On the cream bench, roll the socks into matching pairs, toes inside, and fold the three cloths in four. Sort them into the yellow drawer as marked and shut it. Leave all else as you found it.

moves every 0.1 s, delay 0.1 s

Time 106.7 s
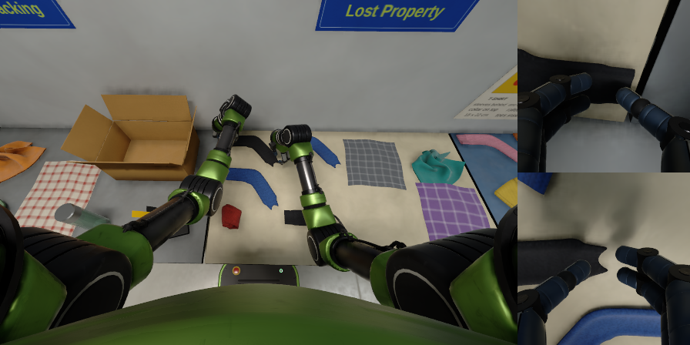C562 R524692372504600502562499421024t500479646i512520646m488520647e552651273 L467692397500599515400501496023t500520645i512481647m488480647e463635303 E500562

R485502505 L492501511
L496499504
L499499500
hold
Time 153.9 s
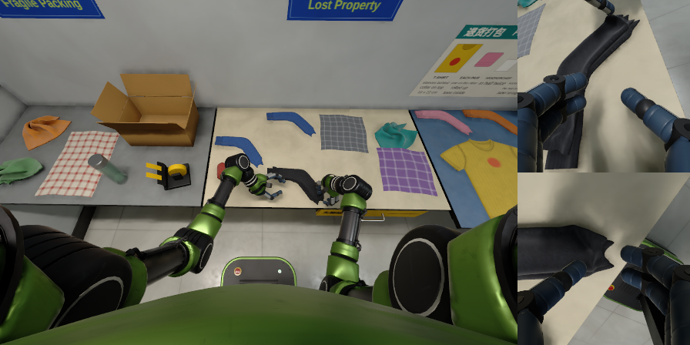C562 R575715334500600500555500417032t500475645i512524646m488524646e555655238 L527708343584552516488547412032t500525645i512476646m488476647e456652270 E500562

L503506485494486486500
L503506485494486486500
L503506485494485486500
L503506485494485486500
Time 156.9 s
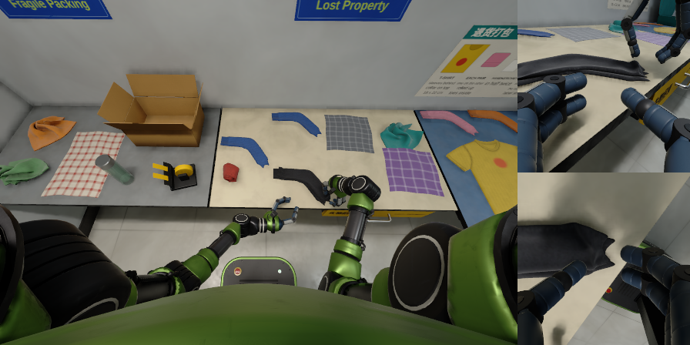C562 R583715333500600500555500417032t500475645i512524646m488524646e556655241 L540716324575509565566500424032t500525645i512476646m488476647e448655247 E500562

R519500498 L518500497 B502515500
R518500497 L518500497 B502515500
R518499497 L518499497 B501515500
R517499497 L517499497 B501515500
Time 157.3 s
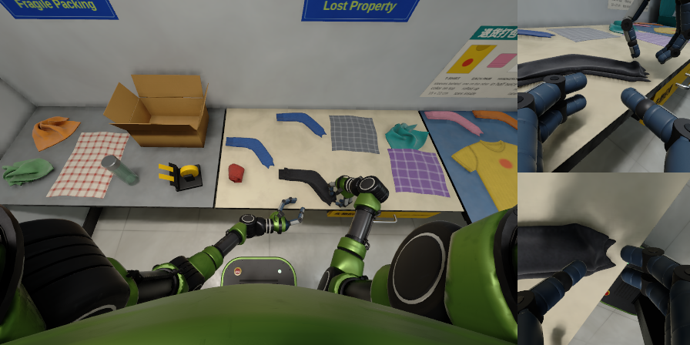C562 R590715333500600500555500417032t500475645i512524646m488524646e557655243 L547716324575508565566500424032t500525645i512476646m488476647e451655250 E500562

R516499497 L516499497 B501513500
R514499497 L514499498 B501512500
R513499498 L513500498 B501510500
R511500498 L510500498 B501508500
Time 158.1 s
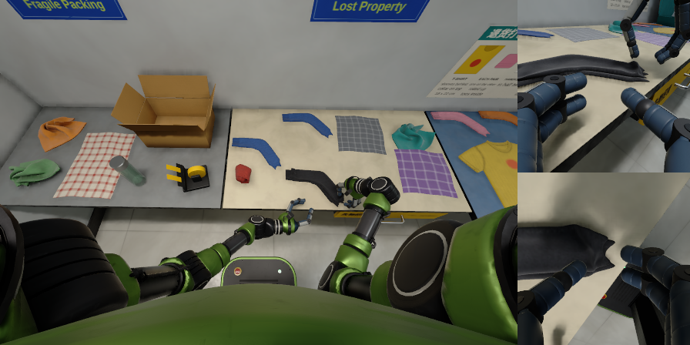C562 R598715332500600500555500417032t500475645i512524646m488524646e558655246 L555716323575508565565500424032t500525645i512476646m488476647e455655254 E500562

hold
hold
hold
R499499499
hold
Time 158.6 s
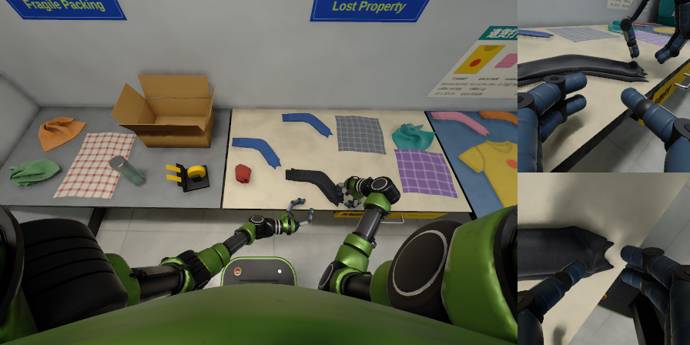C562 R598715332500600500555500417032t500475645i512524646m488524646e558655247 L555716323575509565565500424032t500525645i512476646m488476647e454655254 E500562

hold
R497503499502501501500
R495506500504501503500
R493509500506502504500
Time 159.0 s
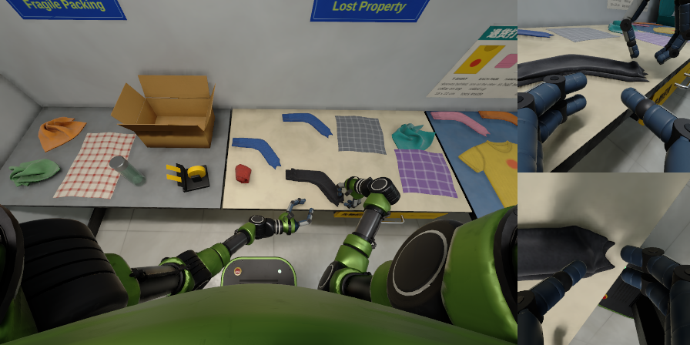C562 R598716332499600501555502416032t500475645i512524646m488524646e558655246 L555716323575509565565500424032t500525645i512476646m488476647e454655254 E500562

R493509500506502504500
R494510500505501503500
R496510500504501502500
R498511499503500501500
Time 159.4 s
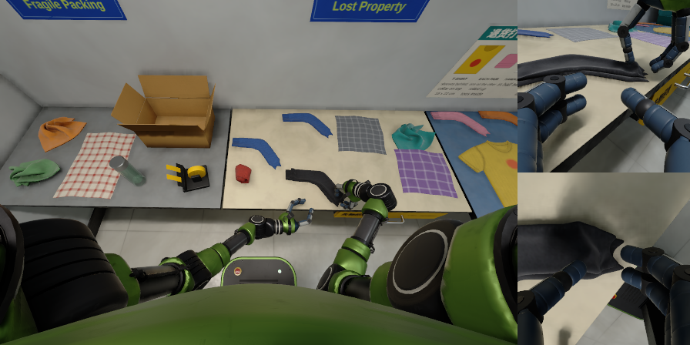C562 R596719332495600508553509416032t500475645i512524646m488524646e557655245 L555716323575509565565500424032t500525645i512476646m488476647e454655254 E500562

R499511499502500501500
R499508499
hold
hold
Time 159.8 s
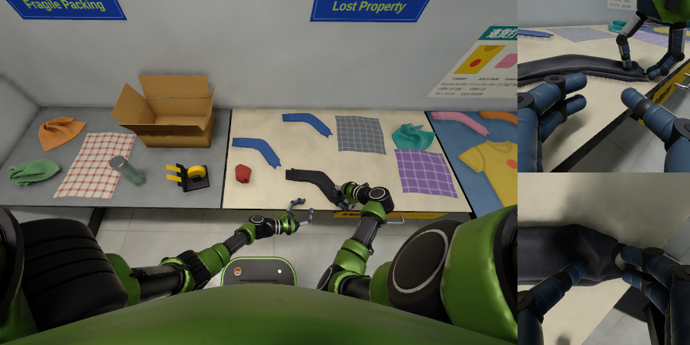C562 R595723332493599510553512416032t500475645i512524646m488524646e556655245 L555716323575509565565500424032t500525645i512476646m488476647e454655254 E500562

hold
R499499500t500504500i500496500m500497500
R498498501t500505500m500496500
R498498502501500500500i500495500
R497499502t500505500i500495500m500496500
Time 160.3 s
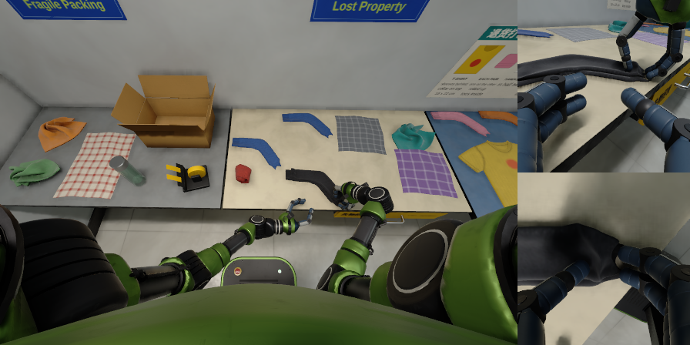C562 R595723333493599510553512416026t500478645i512521646m488521646e556655245 L555716323575509565565500424032t500525645i512476646m488476647e454655254 E500562

R497499502501500501500t500505500i500496500m500496500
R497499502501500501500t500505500i500496500m500496500
R498498503500500500500t500505500i500495500m500496500
R497498503499500499500t500505500m500496500
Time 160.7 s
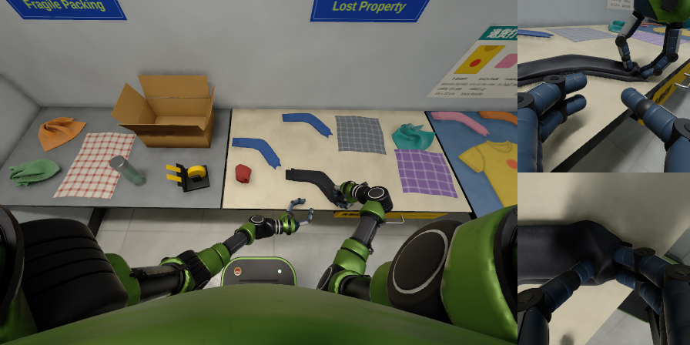C562 R594723334493599511553513416016t500484645i512516646m488517646e557655245 L555716323575509565565500424032t500525645i512476646m488476647e454655254 E500562

R497498503498500498500t500505500i500495500m500496500
R497498503498500498500t500505500i500495500m500496500
R497498503497500498500t500505500i500495500m500496500
R497499503497500498500t500505500i500495500m500496500
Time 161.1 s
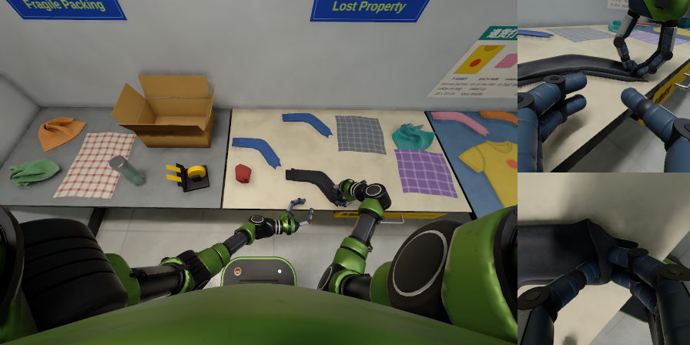C562 R594722335494599509553510416005t500490645i512511647m488513646e557655245 L555716323575509565565500424032t500525645i512476646m488476647e454655254 E500562

R498499502497500498500t500505500i500495500m500496500
R499499501498500498500t500505500i500495500m500496500
R500499500498500498500t500506500i500494500m500495500
R499499499497500498500t500506499i500493499m500495500
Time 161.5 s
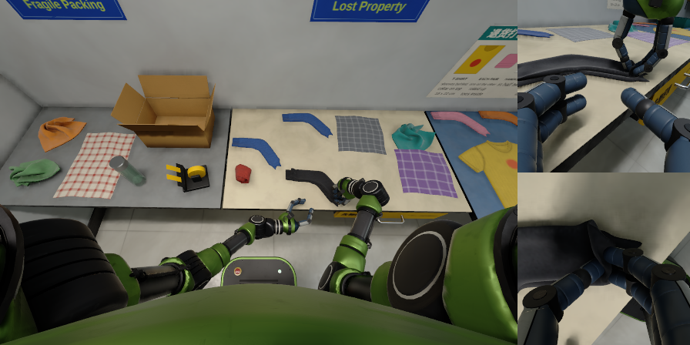C562 R593722336497600505553506415000t500493646i512508648m488510647e558655246 L555716323575509565565500424032t500525645i512476646m488476647e454655254 E500562

R499499499t500502499i500492499m500494500
Ri500496498m500493499
Rm500492499
Rt500508497i500493497m500496498
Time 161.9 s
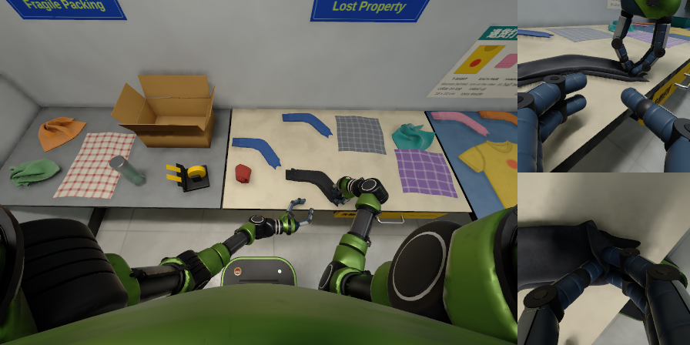C562 R593722336498600503553503415000t500491647i512507648m488506648e558655247 L555716323575509565565500424032t500525645i512476646m488476647e454655254 E500562

Rt500512495i500490496m500494496
Rt500516493i500487495m500491495
Rt500516492m500490495
hold
hold
Rt500515493
hold
Ri500487494
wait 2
R500499499499500499500t500514493i500488495m500491496
R500499498497500498500t500504496i500497497m500499498
R500499497t500490498i500510498m500511499
R501499497t500483499i500517499m500517500
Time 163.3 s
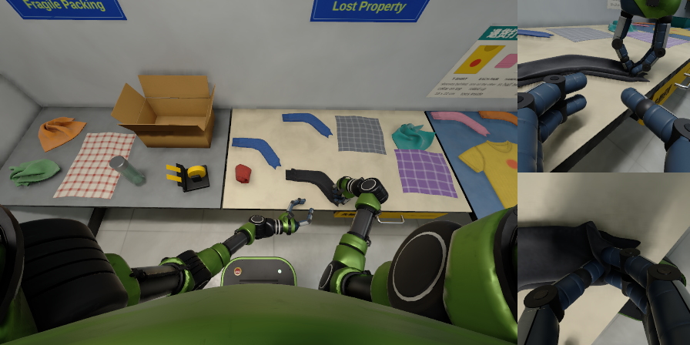C562 R593722336499600501553502415000t500493647i512506648m488506647e558655247 L555716323575509565565500424032t500525645i512476646m488476647e454655254 E500562

R501499497t500482500i500519500m500518500
R501499497t500488500i500512500m500511500
R501500496t500496500i500505500
R501500496m500501500
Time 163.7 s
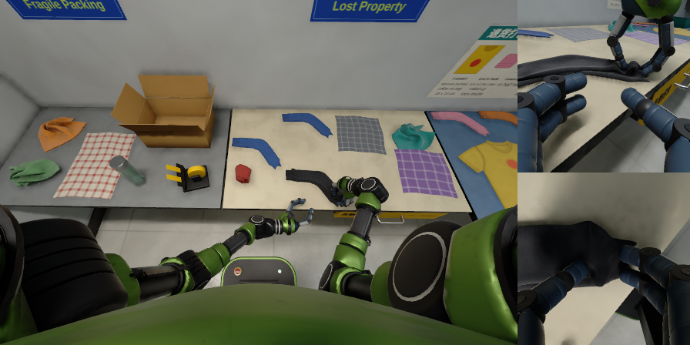C562 R594722335500600500553500415031t500476645i512523647m488523646e558655247 L555716323575509565565500424032t500525645i512476646m488476647e454655254 E500562

R501500496501500501500
R501500496503500502500
R501500496504500502500
R501500497504500502500
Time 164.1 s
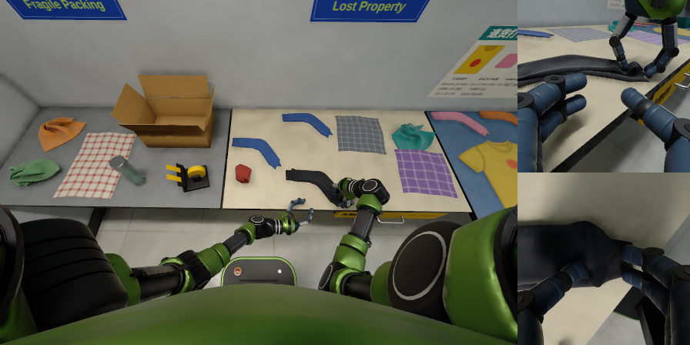C562 R595723334499600501553502415032t500475645i512524647m488524646e558655246 L555716323575509565565500424032t500525645i512476646m488476647e454655254 E500562

R500500498504500502500
R500500499504500502500
hold
hold
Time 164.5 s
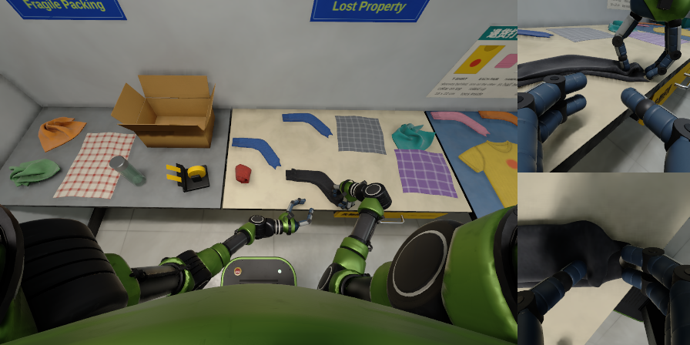C562 R595723333496600506553507415032t500475645i512524647m488524646e557655245 L555716323575509565565500424032t500525645i512476646m488476647e454655254 E500562

hold
R499500499
R499501499
R499502499
R499502500
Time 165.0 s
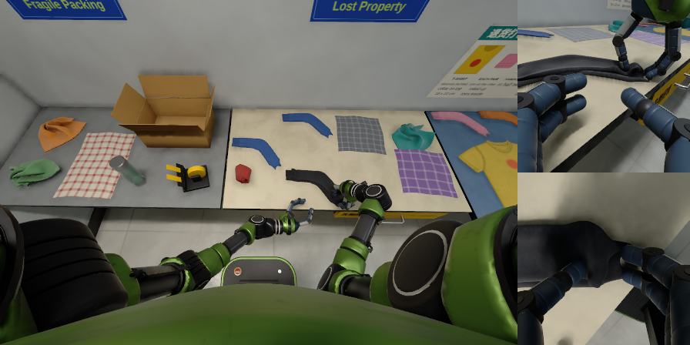C562 R595723333496600507553508416032t500475645i512524647m488524646e557655245 L555716323575509565565500424032t500525645i512476646m488476647e454655254 E500562

R499502500
hold
hold
Rm500500501
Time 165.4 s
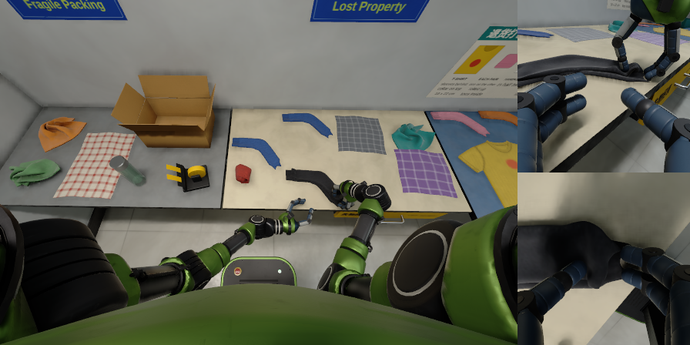C562 R595723334496600507553508415032t500475645i512524646m488524646e557655246 L555716323575509565565500424032t500525645i512476646m488476647e455655254 E500562

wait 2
Rt500505500i500496500m500496500
R499501501
R498501502i500496500m500496500
R497501503t500505500i500496500m500496500
R497501502t500505500i500496500m500496500
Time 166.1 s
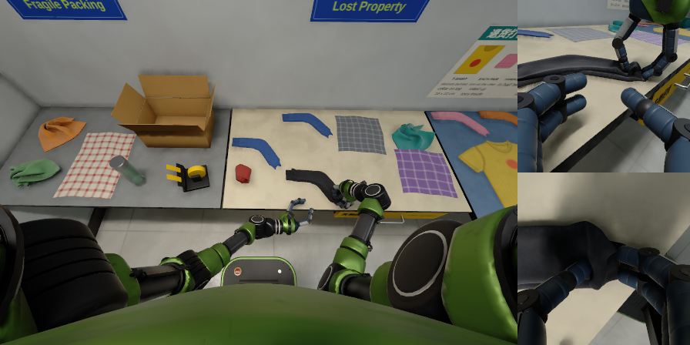C562 R595724334496600507553508415023t500480645i512520646m488519646e557655246 L555716323575509565565500424032t500525645i512476646m488476647e455655254 E500562

R497501502
R497501502t500505500i500497501m500497501
R497501502t500505500i500497501m500497501
R497501502t500504500i500496500m500496500
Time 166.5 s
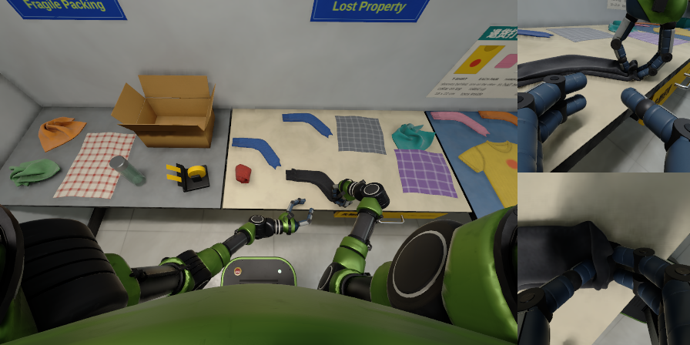C562 R594724335496600507553508415013t500485645i512516646m488515646e558655246 L555716323575509565565500424032t500525645i512476646m488476647e455655254 E500562

R497501502t500505500i500495500m500495500
R497501502t500505500i500495500m500495500
R498501502
R498501502t500504500i500495500m500495500
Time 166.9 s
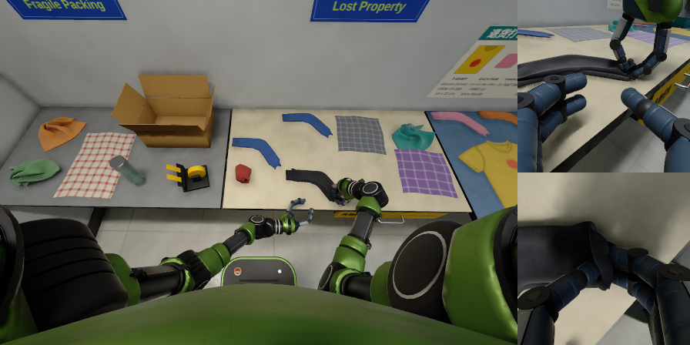C562 R593724337496600508553509416003t500491645i512511646m488511646e558655246 L555716323575509565565500424032t500525645i512476646m488476647e455655254 E500562

Rt500504500i500495500m500495500
Rt500504500i500495500m500495500
R499502499t500503500i500494499m500494499
Rt500500499i500493499m500493499
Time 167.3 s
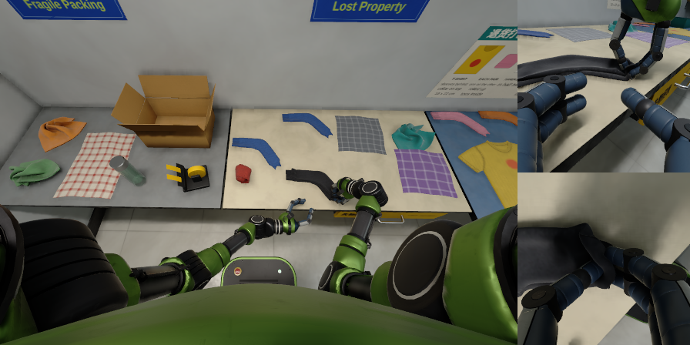C562 R593723337496600508553509416000t500493646i512509648m488508648e558655247 L555716323575509565565500424032t500525645i512476646m488476647e455655254 E500562

Rt500500499i500493499m500493499
Ri500493499m500498499
Rt500505498i500496498m500496498
Rt500510496i500494496m500494496
Rt500514494i500492495m500490495
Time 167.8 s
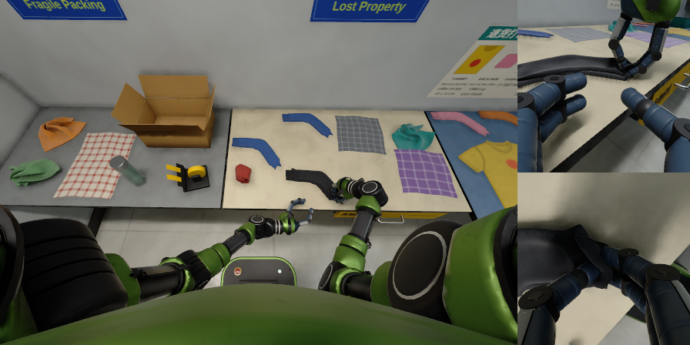C562 R593724337496600508553509415000t500491646i512505647m488506647e558655247 L555716323575509565565500424032t500525645i512476646m488476647e455655254 E500562

Ri500491495
Ri500491496
R499500498499500500500
R498497499497500499500
R497494501494500496500
R496490504490500494500
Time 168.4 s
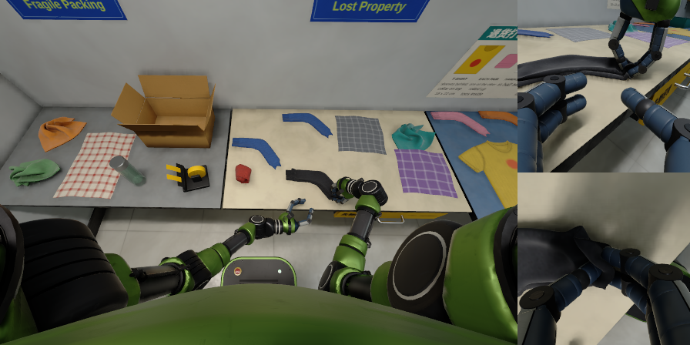C562 R593723337496600506553507415000t500492645i512506647m488506647e558655247 L555716323575509565565500424032t500525645i512476646m488476647e455655254 E500562

R495487505488500493500
R495486506488500493500
R495487507488500492500
R494489507487500492500
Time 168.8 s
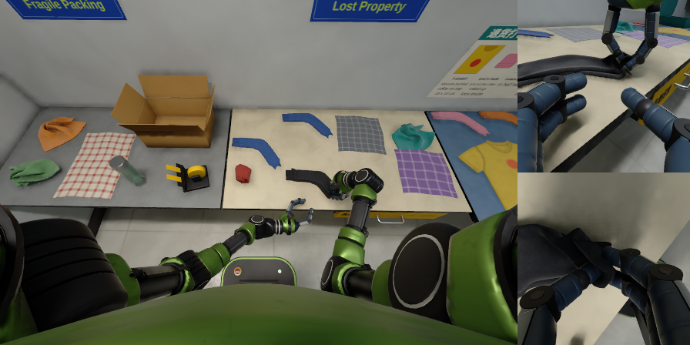C562 R591719339505600492553491416000t500492645i512506647m488506647e560655250 L555716323575509565565500424032t500525645i512476646m488476647e454655254 E500562

R494490508487500492500
R494492508487500492500
R493493509487500491500
R493494510486500491500
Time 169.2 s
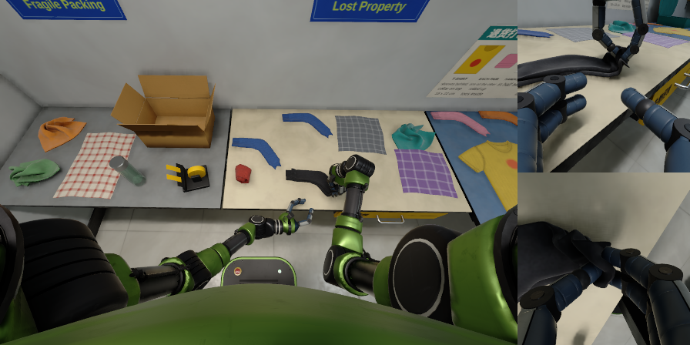C562 R590716341514596476551472419000t500492645i512506647m488506647e562655258 L555716323575509565565500424032t500525645i512476646m488476647e454655254 E500562

R492494510487500492500
R492495510487500492500
R492497510487500492500
R492498511487500492500
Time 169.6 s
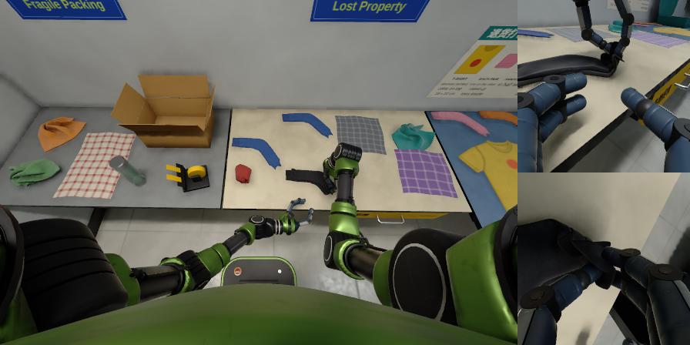C562 R588715345524589461547454425000t500492645i512506647m488506647e563653268 L555716322575509565565500424032t500525645i512476646m488476647e454655254 E500562

R492500511487500492500
R492501512487500492500
R492503512487500491500
R491504512487500491500
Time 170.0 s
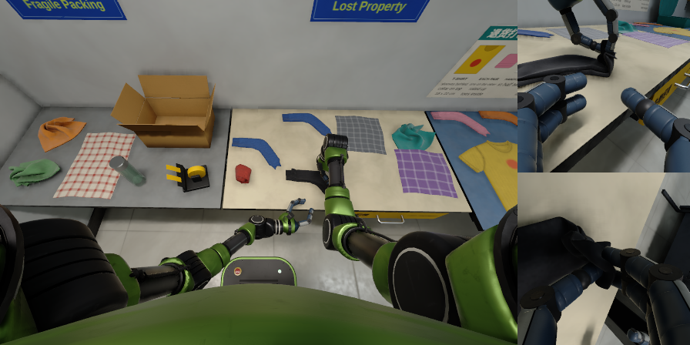C562 R585715349532578447542438434000t500493645i512506647m488506647e563649280 L555716322575509565565500424032t500525645i512476646m488476647e454655254 E500562

R491506511488500492500
R492508510489500493500
R494508508491500494500
R495507507493499495500
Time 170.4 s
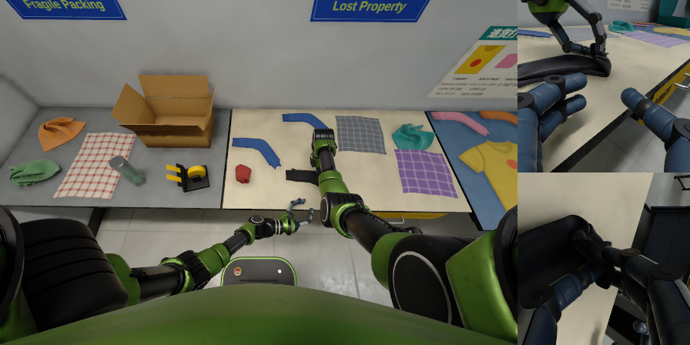C562 R583717352539566435535424444000t500493645i512506647m488506647e562642294 L555716322575509565565500424032t500525645i512476646m488476647e454655253 E500562

R496505504495500497500
R498502501
hold
hold
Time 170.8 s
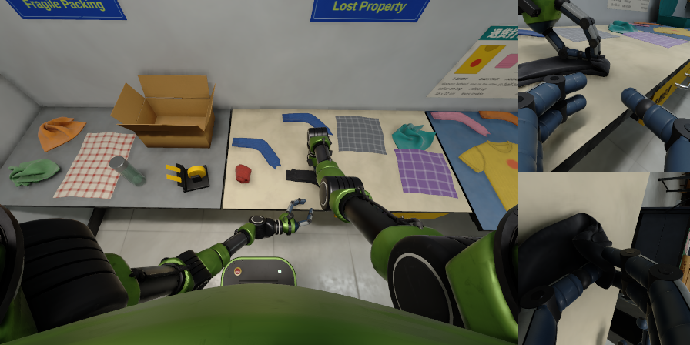C562 R582719354542560432532420449000t500493645i512506647m488506647e561635304 L555716322575509565565500424032t500525645i512476646m488476647e454655253 E500562

hold
R499502500507500504500t500509496i500493496m500492496
R497503501513500508500t500498499i500503499m500503499
R497503501518500511500t500487500i500514499m500514499
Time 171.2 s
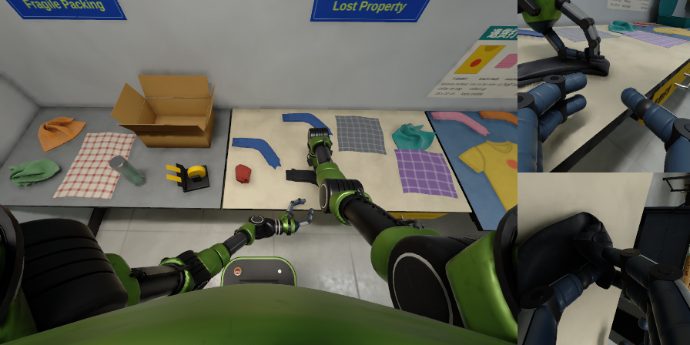C562 R582719354540564434534423446000t500493645i512506647m488507647e561636303 L555716322575509565565500424032t500525645i512476646m488476647e454655253 E500562

R497500502519500512500t500482501i500517500m500517500
R497499503519500512500t500483501i500516500m500516500
R497499504519500512500t500491500i500509500m500509500
R496500505519500511500i500503500m500503500
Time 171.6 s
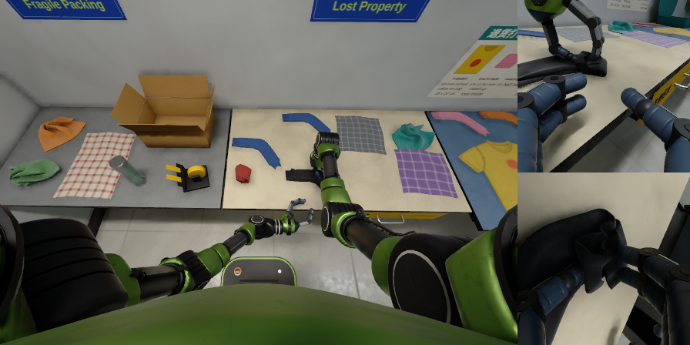C562 R580720356529582451544443430029t500477645i512522646m488522646e562645288 L555716322575509565565500424032t500525645i512476646m488476647e454655254 E500562

R496500505519500511500t500498500
R496500505519500512500
R496499504519500512500
R496499504519500512500
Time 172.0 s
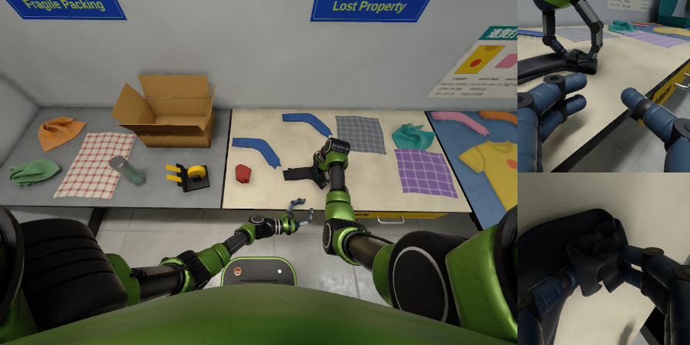C562 R579721359517595472550467420032t500474645i512524646m488524646e563650277 L555716322575509565565500424032t500525645i512476646m488476647e454655253 E500562

R497498503519500512500t500501500
R498498501519500512500t500501500
R500496499518500511500
R501491498515500509500
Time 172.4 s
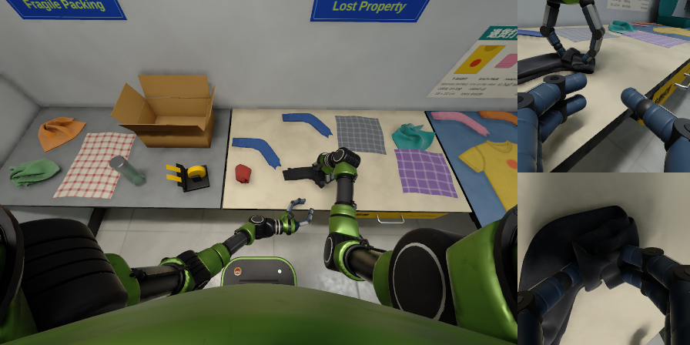C562 R577720361502600495553494415032t500475645i512524646m488524646e563653267 L555716322575509565565500424032t500525645i512476646m488476647e454655254 E500562

R501486498512500507500
R502483496509500505500
R503484492507500505500
R506486488507500505500
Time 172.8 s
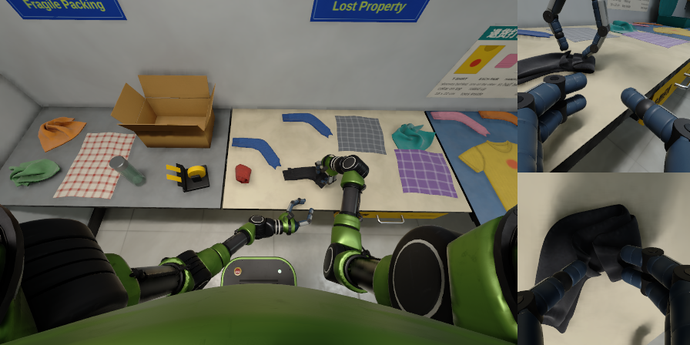C562 R578716360494599509553511416032t500475645i512524646m488524646e562654259 L555716323575509565565500424032t500525645i512476646m488476647e454655254 E500562

R508490484507500505500
R510493482507501504500
R511496481507500504500
R511500482507500504500
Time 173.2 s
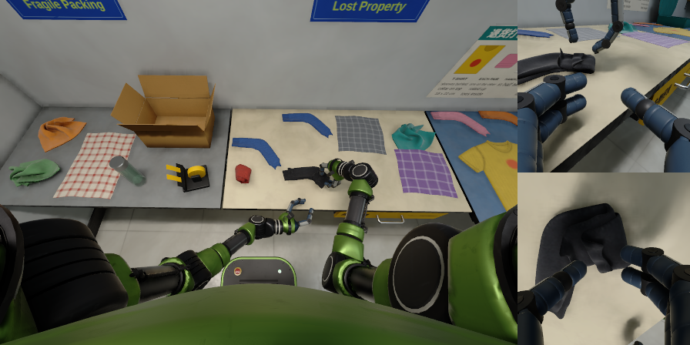C562 R581713355488598518551521417032t500475645i512524646m488524646e561655253 L555716323575509565565500424032t500525645i512476646m488476647e454655254 E500562

R509502483507500504500
R507504486507500504500
R506505489506500504500
R504503493504500503500
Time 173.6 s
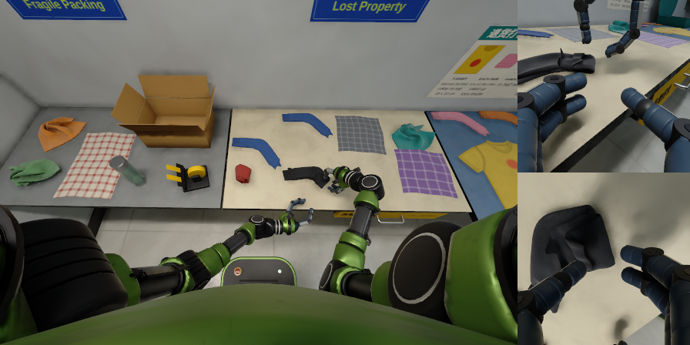C562 R584713350483595526550531419032t500475645i512524646m488524646e559655248 L555716323575509565565500424032t500525645i512476646m488476647e454655254 E500562

hold
hold
R499500499
hold
R499500500
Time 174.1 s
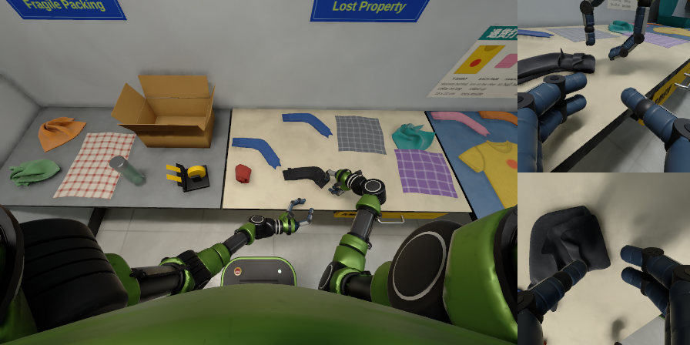C562 R585714349482594528550534420032t500475645i512524646m488524646e558655247 L555716323575509565565500424032t500525645i512476646m488476647e454655254 E500562

R499501504501497500500
R499503508501493500500
R499505511501491501500
R499505512501490501500
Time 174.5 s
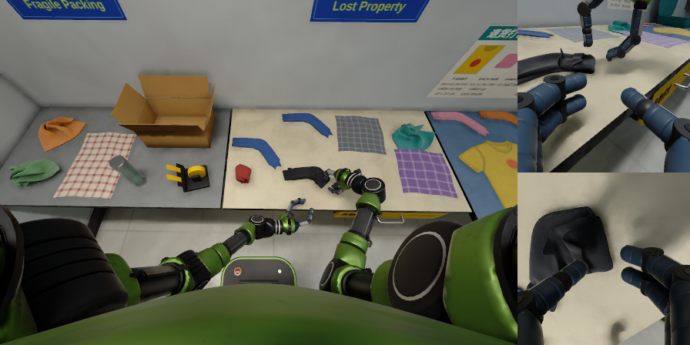C562 R585715351480594528553535423032t500475645i512524646m488524646e559655249 L555716323575509565565500424032t500525645i512476646m488476647e455655254 E500562

R499505512501490501500
R499505511501491500500
R499507508501493500500
R499509504
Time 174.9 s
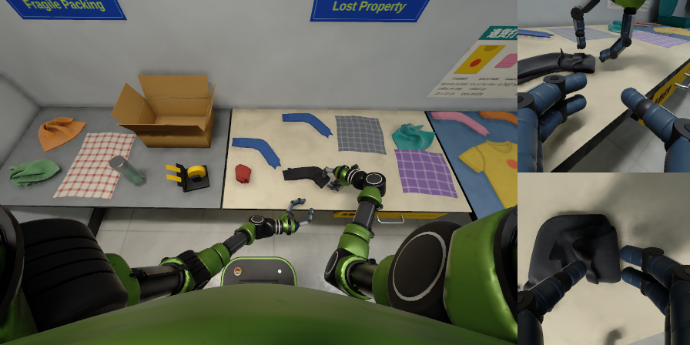C562 R584717355476593527562536430032t500475645i512524646m488524646e563655255 L555716323575509565565500424032t500525645i512476646m488476647e454655254 E500562

R499511501500498500500
R499512499
R500508499
hold
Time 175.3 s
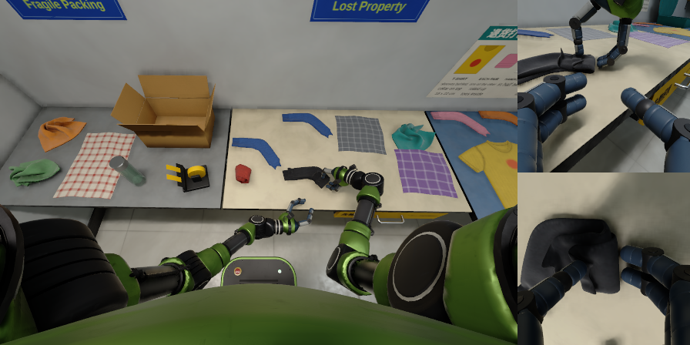C562 R584722356475593526563536431032t500475645i512524646m488524646e565654258 L555716323575509565565500424032t500525645i512476646m488476647e454655254 E500562

hold
hold
R498499500t500504500i500496500m500496500
Ri500495500m500495500
R497498501t500504500
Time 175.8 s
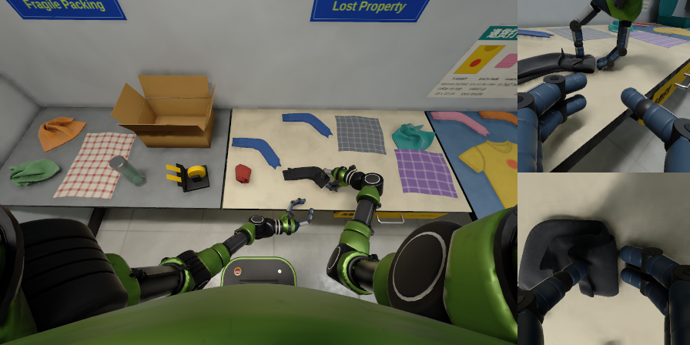C562 R584722356475593526563536431029t500477645i512522647m488522647e565654258 L555716323575509565565500424032t500525645i512476646m488476647e454655254 E500562

R497497501500499500500t500504500i500495500m500495500
R497496502500498500500t500504500i500495500m500495500
R497496502t500504500i500495500m500495500
R496496502498498498500t500504500i500495500m500495500
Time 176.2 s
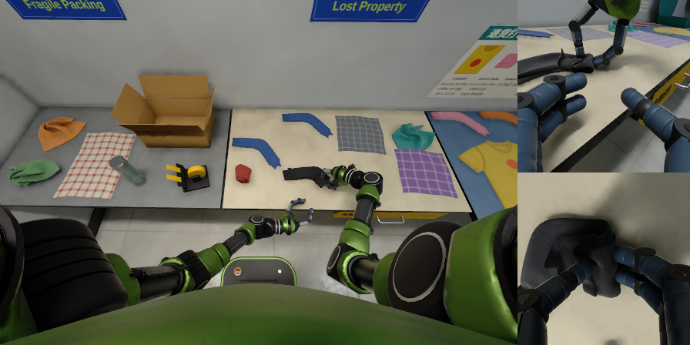C562 R584721357475593526564536432018t500481645i512517647m488517647e565654259 L555716323575509565565500424032t500525645i512476646m488476647e454655254 E500562

R496495502496498496500t500504500i500495500m500495500
R496495503494498494500t500504500i500495500m500495500
R496495503494498493500t500504500i500495500m500495500
R497496502494499493500t500504500i500495500m500495500
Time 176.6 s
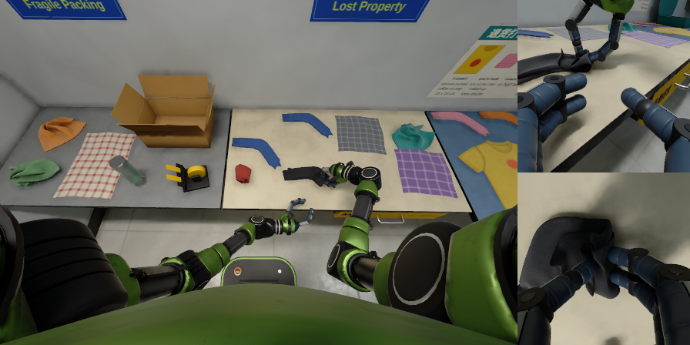C562 R583720358479596520567529432009t500486645i512512647m488512647e565654260 L555716323575509565565500424032t500525645i512476646m488476647e454655254 E500562

R498495501494499493500t500505500i500495500m500495500
R498496500493499493500t500505500i500494500m500495500
R499496500494498494500t500505500i500494500m500494500
R499497500496499496500t500506499i500493499m500493499
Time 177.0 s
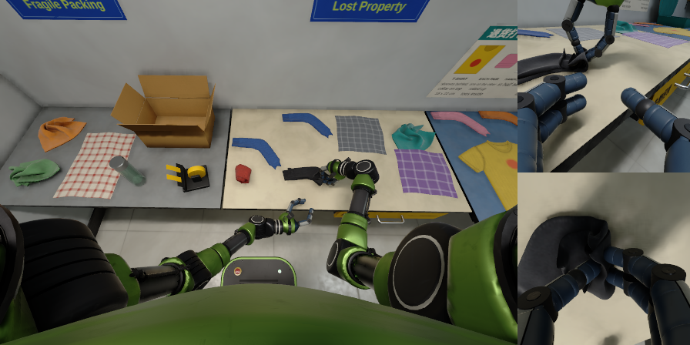C562 R582719358487598512570518431002t500488646i512508648m488508648e565654262 L555716323575509565565500424032t500525645i512476646m488476647e454655254 E500562

Rt500502499i500492499m500493499
Rt500507497i500493497m500495497
Rt500511495i500491495m500492496
hold
